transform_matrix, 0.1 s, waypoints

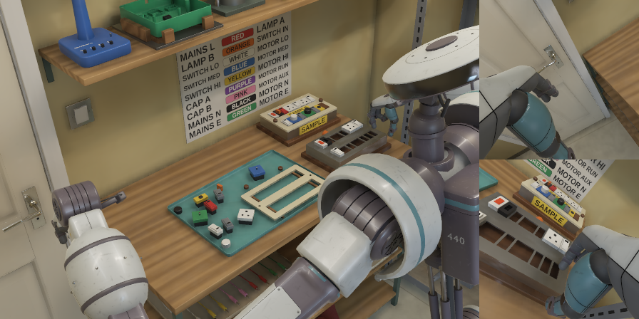R 615 -637 101, 0 -4 -100, 100 -2 0, 36, tips 21 19 153, 21 97 154, 9 55 93. L 589 575 288, 0 0 -100, -100 0 0, 119, tips 21 14 152, 30 -130 154, 6 -130 154. Base. Camera -495 923 1249, 65 -51 -56, -65 -76 -5
right matrix: 0.025 1.000 0.001 0.615 0.999 -0.025 -0.037 -0.637 -0.037 0.002 -0.999 0.101; gripper: 0.036; thumb: 0.021 0.019 0.153; index: 0.021 0.097 0.154; middle: 0.009 0.055 0.093
left matrix: 0.000 -1.000 0.000 0.589 -1.000 0.000 0.000 0.575 0.000 0.000 -1.000 0.288; gripper: 0.119; thumb: 0.021 0.014 0.152; index: 0.030 -0.130 0.154; middle: 0.006 -0.130 0.154
base: 0.000 0.000 0.000

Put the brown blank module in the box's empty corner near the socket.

right matrix: 0.025 1.000 0.001 0.615 0.999 -0.025 -0.037 -0.637 -0.037 0.002 -0.999 0.105; gripper: 0.037; thumb: 0.021 0.020 0.153; middle: 0.009 0.054 0.093
left matrix: 0.000 -1.000 0.000 0.589 -1.000 0.000 0.000 0.574 0.000 0.000 -1.000 0.289
